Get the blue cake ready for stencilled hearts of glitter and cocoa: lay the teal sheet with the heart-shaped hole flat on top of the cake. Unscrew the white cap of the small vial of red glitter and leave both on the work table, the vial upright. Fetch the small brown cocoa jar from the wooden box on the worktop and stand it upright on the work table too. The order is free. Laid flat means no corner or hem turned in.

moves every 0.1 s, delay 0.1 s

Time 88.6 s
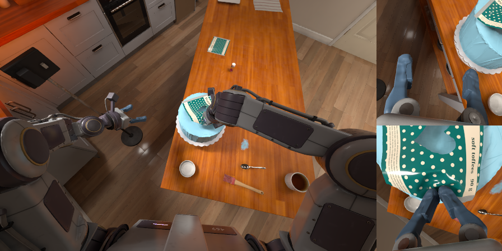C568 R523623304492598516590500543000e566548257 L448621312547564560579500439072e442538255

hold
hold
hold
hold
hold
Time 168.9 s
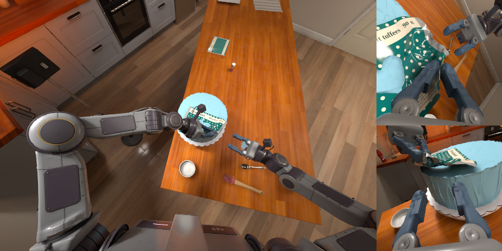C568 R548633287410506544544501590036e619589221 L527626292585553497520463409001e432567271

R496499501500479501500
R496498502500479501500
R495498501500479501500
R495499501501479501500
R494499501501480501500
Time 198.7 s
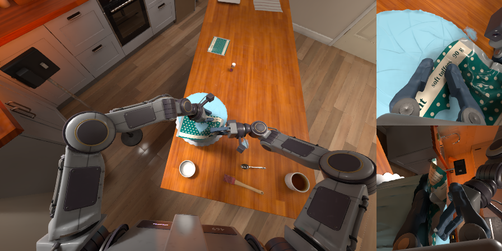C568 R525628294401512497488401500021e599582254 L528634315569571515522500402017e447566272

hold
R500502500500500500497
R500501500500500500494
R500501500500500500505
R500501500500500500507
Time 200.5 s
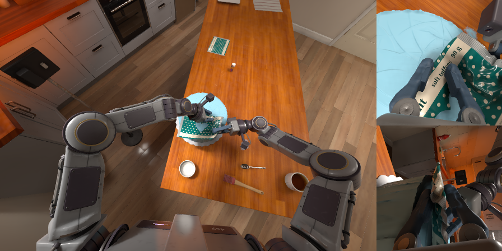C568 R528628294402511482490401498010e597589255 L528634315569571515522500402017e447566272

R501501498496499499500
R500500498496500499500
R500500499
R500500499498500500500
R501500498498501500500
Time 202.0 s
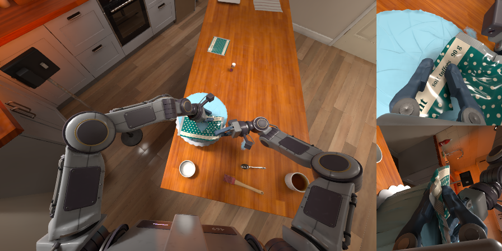C568 R530629292403510480487401512002e599588254 L528634315569571515522500402017e447566272

hold
hold
hold
hold
R500500500500500500506
hold
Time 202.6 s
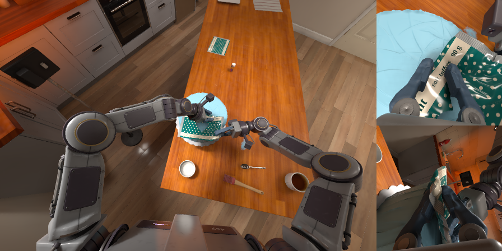C568 R530629292403510480487401512003e599588254 L528634315569571515522500402017e447566272

hold
hold
R500500499
R502500498
R504499497
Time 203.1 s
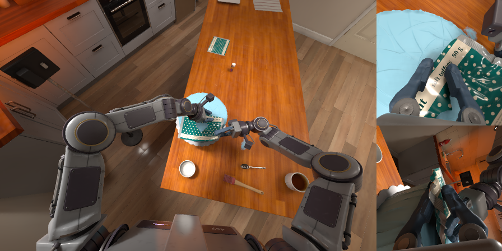C568 R530629291403510480487401512007e599588254 L528634315569571515522500402017e447566272

R506499497
R507499496
R506499496
R505499496
R504499496
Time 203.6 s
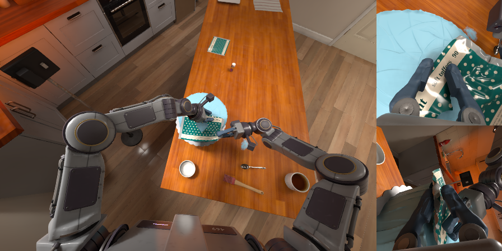C568 R532628290403510480487401512007e601587252 L528634315569571515522500402017e447566272

R503499496
R502499495
R502499495
R502500495
R502499496
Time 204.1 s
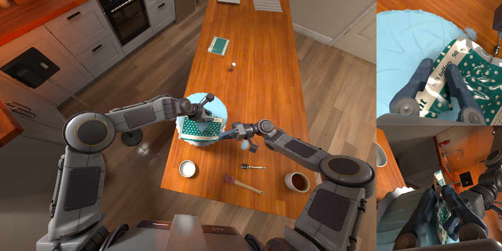C568 R534628288403510480487401512007e602586251 L528634315569571515522500402017e447566272

hold
hold
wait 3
R500501499
hold
hold
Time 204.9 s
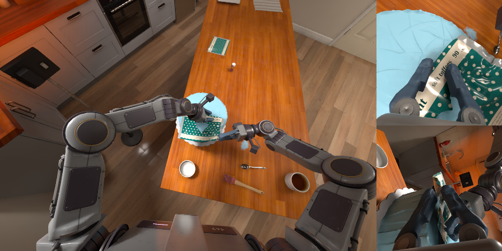C568 R534628287403510480487401512007e602585251 L528634315569571515522500402017e447566272

hold
R500500500500500500511
hold
hold
hold
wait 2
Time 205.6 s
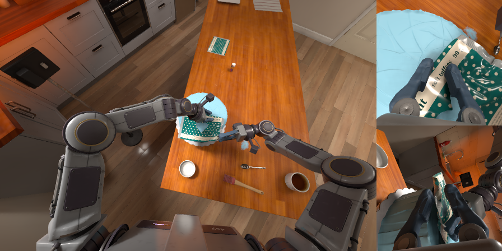C568 R534628287403510480487401512018e602585251 L528634315569571515522500402017e447566272

R499500499
R497500499
R495500498
R494500498
R494500497
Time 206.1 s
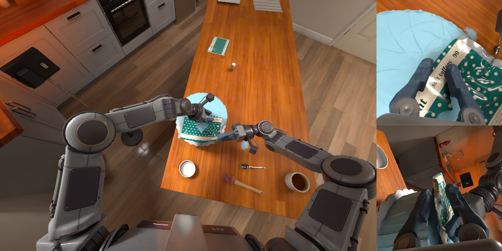C568 R533628287403510480487401512018e602585251 L528634315569571515522500402017e447566272

R495500498
hold
hold
R500500500500500499482
hold
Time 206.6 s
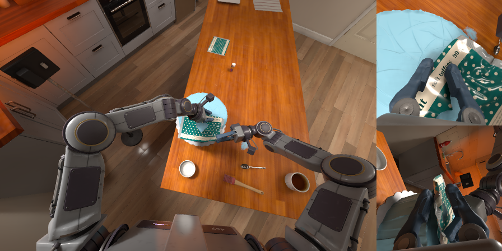C568 R531628286403510480487402512018e602584252 L528634315569571515522500402017e447566272

hold
hold
hold
hold
hold
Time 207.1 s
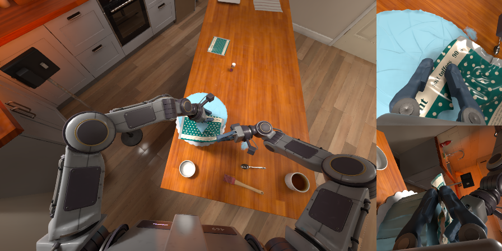C568 R531628286403511480487402512001e602584252 L528634315569571515522500402017e447566272

hold
hold
hold
hold
hold
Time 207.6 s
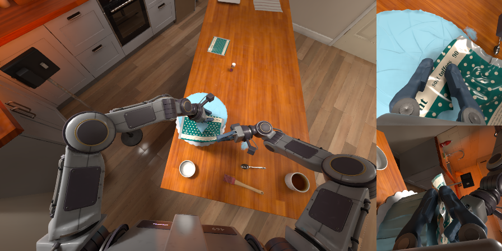C568 R531628286403511480487402512001e602584252 L528634315569571515522500402017e447566272

hold
hold
hold
hold
hold
hold
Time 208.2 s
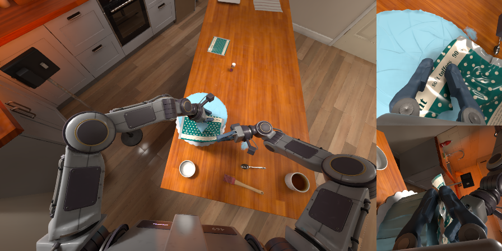C568 R531628286403511480487402512001e602584252 L528634315569571515522500402017e447566272

hold
hold
hold
hold
hold
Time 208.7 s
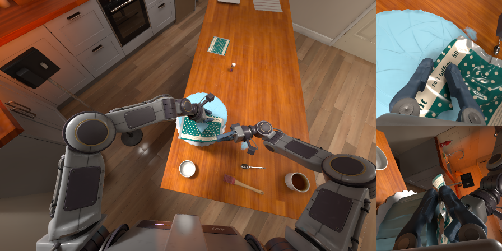C568 R531628286403511480487402512001e602584252 L528634315569571515522500402017e447566272

hold
hold
hold
hold
hold
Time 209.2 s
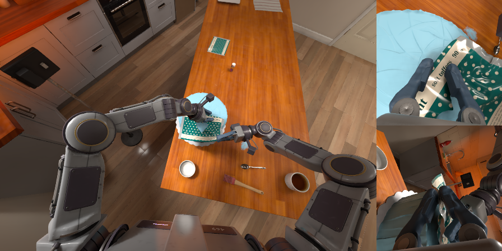C568 R531628286403511480487402512001e602584252 L528634315569571515522500402017e447566272

hold
hold
hold
hold
hold
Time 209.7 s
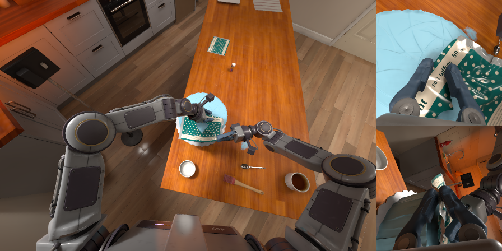C568 R531628286403511480487402512001e602584252 L528634315569571515522500402017e447566272

hold
hold
hold
hold
hold
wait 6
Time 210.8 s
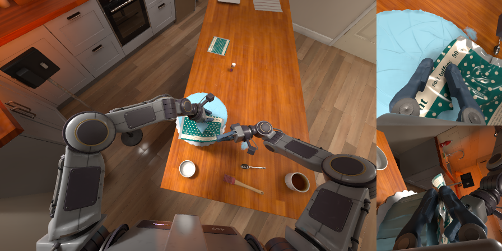C568 R531628286403511480487402512001e602584252 L528634315569571515522500402017e447566272

hold
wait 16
R501501497498501500500
R502501495496501500500
R503502494495501499500
R502503494495500499500
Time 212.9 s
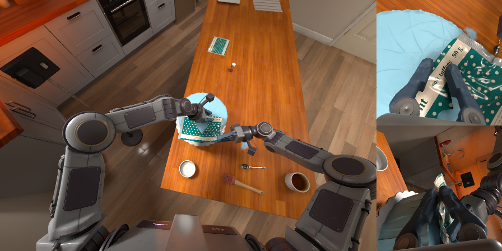C568 R532628285402510481487402514001e602583251 L528634315569571515522500402017e447566272

R502506494499500501500
R502508494503499503500
R502509495507499504500
R501509496508499504500
R501509496508499505500
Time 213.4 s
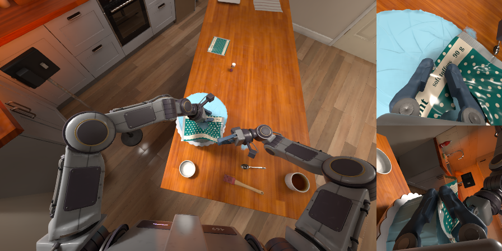C568 R533631283402508480489401512001e602586251 L528634315569571515522500402017e447566272

R501510496508499505500
R501510496508500505500
R501510496507500504500
R501507497505500503500
hold
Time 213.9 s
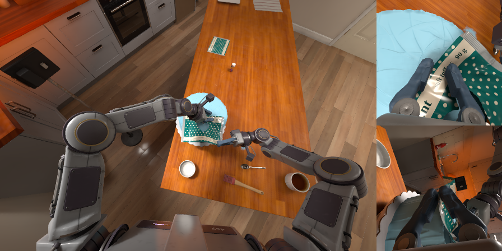C568 R533635282402504481496400501001e602592251 L528634315569571515522500402017e448566272

hold
hold
hold
hold
hold
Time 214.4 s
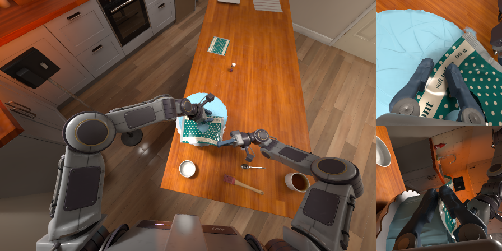C568 R533636282402503481497400500001e602592251 L528634315569571515522500402017e447566272

hold
hold
hold
hold
hold
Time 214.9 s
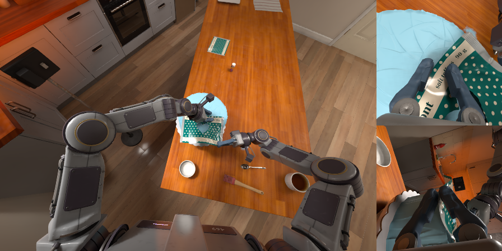C568 R533636282402503481497400500001e602592251 L528634315569571515522500402017e447566272

hold
hold
hold
hold
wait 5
R500500499500499500521
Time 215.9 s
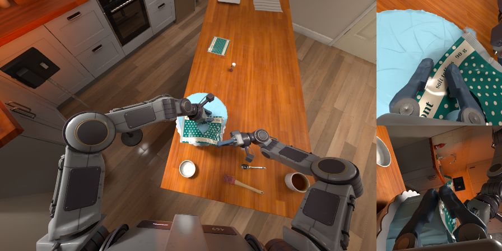C568 R533636282402503481497400500001e602592251 L528634315569571515522500402017e447566272

hold
hold
hold
hold
hold
R501500500
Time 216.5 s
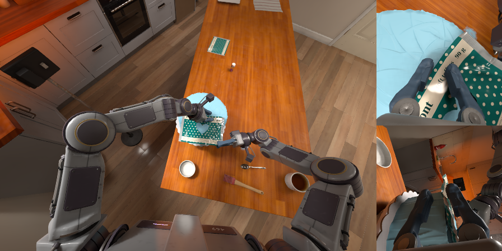C568 R533636282402503480497400500022e602592251 L528634315569571515522500402017e447566272

R506500499
R513499498
R517499496
R519498495 L500500501
R515498496496502498500 L500494501
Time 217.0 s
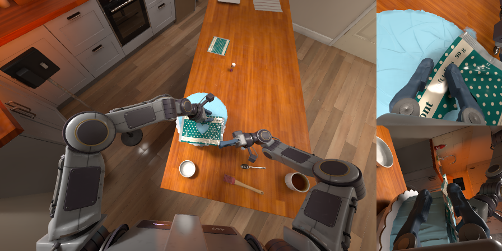C568 R538635281402503480497400500022e604592248 L528634315569571515522500402017e447566272

R512496496491505497500 L499487500500500500523
R508496497487507496500 L499480499
R507495497484508495500 L496479498
R506495497483509494500 L491479495
R505494497483509494500 L484480492e484480492
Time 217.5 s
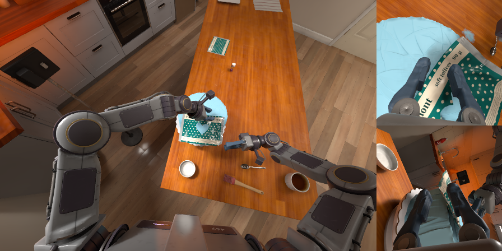C568 R542634280401506488492402516022e608586244 L527628315569571515522500402034e445561271

R504495496483509494500 L478481490
R504495496483509494500 L477483490
R505495497483509494500 L484488493
R505494497483509494500 L492494496
R505494497483509494500
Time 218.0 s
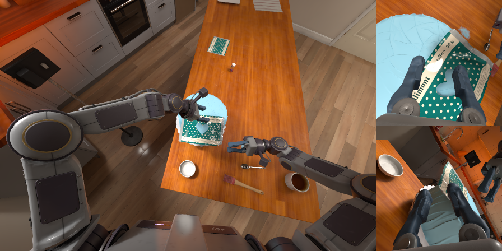C568 R544632278401514500487410542022e612577238 L519621311569570516522500402040e438555267

R505495496484509495500
R503497497489506497500
R501498499
R500499500
hold
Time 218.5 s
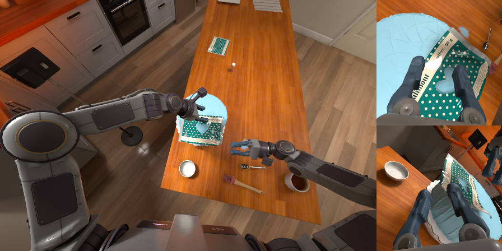C568 R546630277402520506487420558022e613572234 L519621311569571515522500402040e438555267

hold
L512504496500504500494
L524507492500508500500
L534509488500510500500
L536509488500511500500
L533512488500510500500
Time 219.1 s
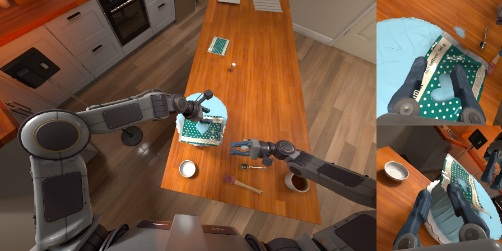C568 R546630277402520506487420558022e613572234 L528623308570571508511500401034e445558269

L529514489500509500500
L520516493501506500500
L510518496
L503518499
R500499501499500498512 L500516500
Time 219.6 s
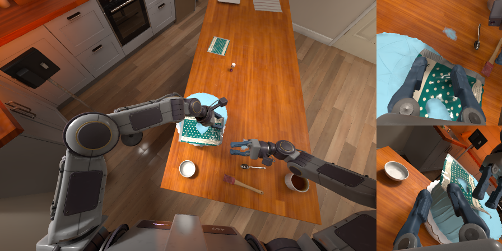C568 R546630277402520506487420558022e613572234 L536630305570571502503500400034e453564271

R499497503496502493500 L500513500
R499494506493505488500 L500510500
R499492508491507484500 L500506504
R500491509490507482500 L501503508
R500491509490507482500 L501501512
